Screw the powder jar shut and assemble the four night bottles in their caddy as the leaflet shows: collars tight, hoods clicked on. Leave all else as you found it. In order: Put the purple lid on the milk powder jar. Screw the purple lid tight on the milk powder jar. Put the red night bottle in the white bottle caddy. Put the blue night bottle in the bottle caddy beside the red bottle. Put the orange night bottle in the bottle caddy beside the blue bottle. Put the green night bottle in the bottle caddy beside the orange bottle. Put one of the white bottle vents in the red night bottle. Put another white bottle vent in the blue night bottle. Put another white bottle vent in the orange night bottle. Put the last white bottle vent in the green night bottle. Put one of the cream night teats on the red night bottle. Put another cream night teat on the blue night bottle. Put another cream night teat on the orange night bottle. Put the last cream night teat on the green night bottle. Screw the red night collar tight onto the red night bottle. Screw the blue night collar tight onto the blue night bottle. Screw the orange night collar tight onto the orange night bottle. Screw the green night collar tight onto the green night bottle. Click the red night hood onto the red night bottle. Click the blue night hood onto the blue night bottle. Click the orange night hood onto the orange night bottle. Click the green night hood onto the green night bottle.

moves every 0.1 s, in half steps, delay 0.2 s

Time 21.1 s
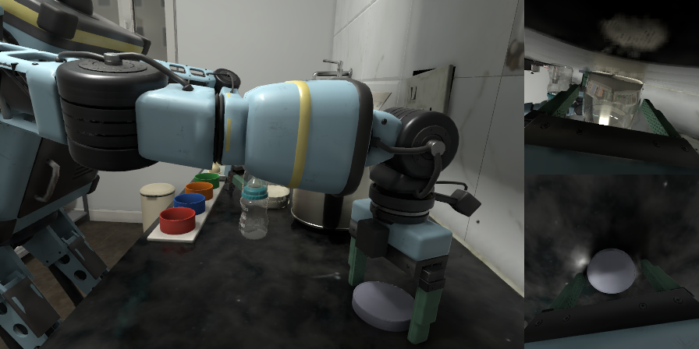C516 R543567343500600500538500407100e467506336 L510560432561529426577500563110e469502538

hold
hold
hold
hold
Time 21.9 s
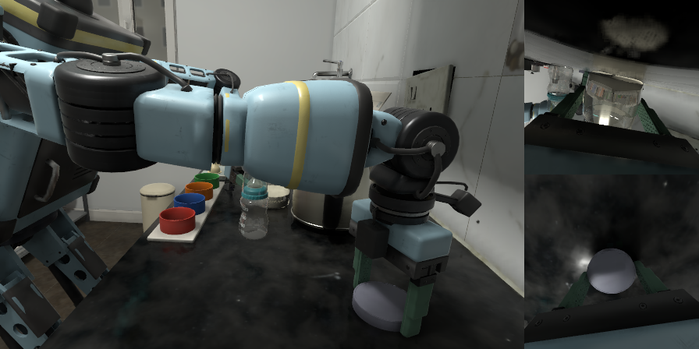C516 R543567343500600501538501407078e466506336 L510559432561529426577500563089e469502538

R500454500500494500500
R500428500500488500500
R499410503500482500500
R498398507500478500500
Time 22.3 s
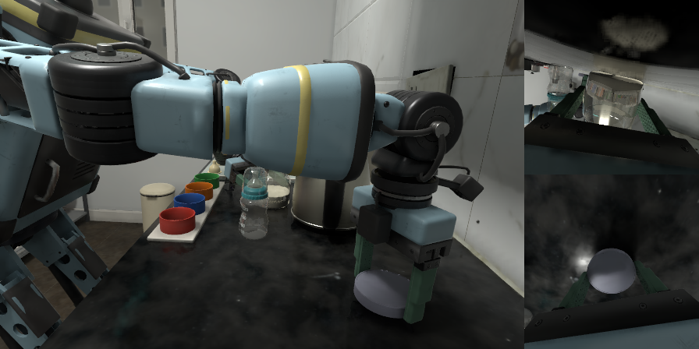C516 R544560343500600501541500409078e466504335 L510559432561529426577500563090e469502538

R496394512500474500500
R492396518500470500500e503444503
R491398525500468500500e506444509
R488400535500464500500e502446510
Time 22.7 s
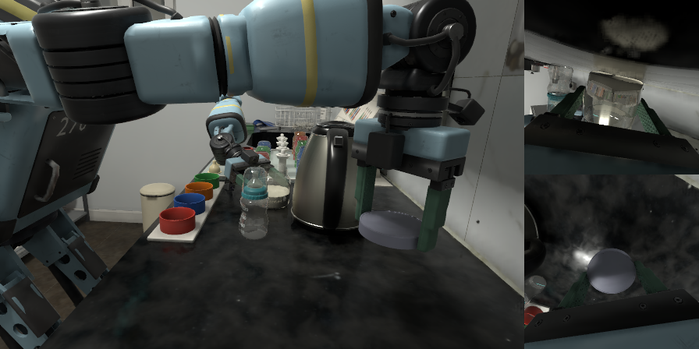C516 R543538345501600501557500418078e467495334 L510559432561529426577500563090e469502538

R482410548498458501500e503458514
R474426566500452500500e504470511
R468448583500450500500e504482509
R465472593500456500500e500484506
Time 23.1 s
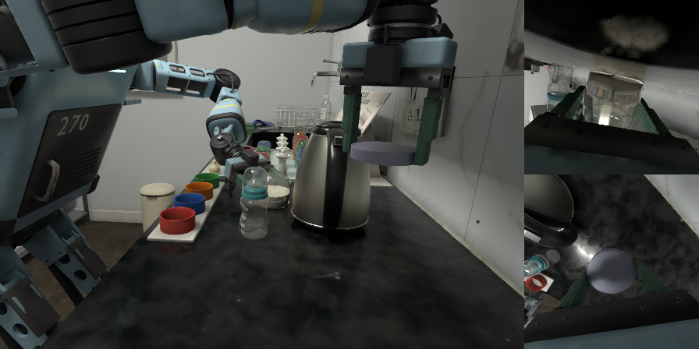C516 R540517354500600500578500438078e467483335 L510559432561529426577500563090e469502538

R463490598501464502500e499486509
R462498601501468502500e501484514
R463498603502470499500e506482521
R463502603502472499500e512492530
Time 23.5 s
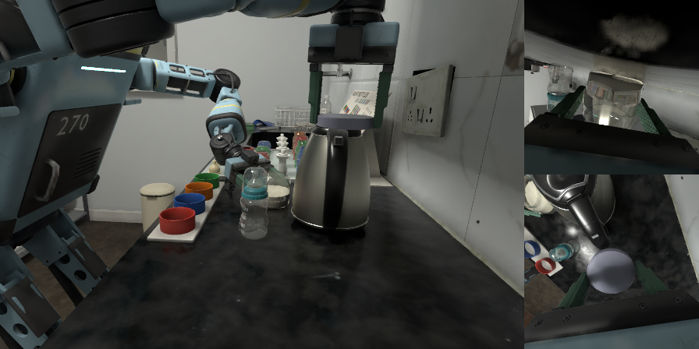C516 R532512374500600500594500466078e467480337 L510559432561529426577500563090e469502538

R462502601501472502500e513496538
R462498601501470502500
R462498601500468500500
R461502599500468500500
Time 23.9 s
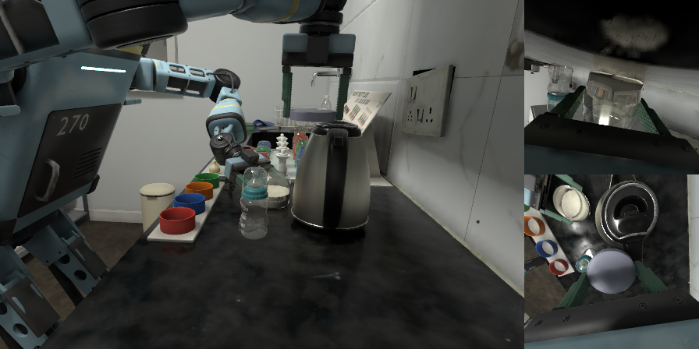C516 R523512396500600500599500487078e469477343 L510559432561529426577500563090e469502538

R461508599502466499500
R464526594502462499500
R469548585500460500500e507518546
R477572567500460500500
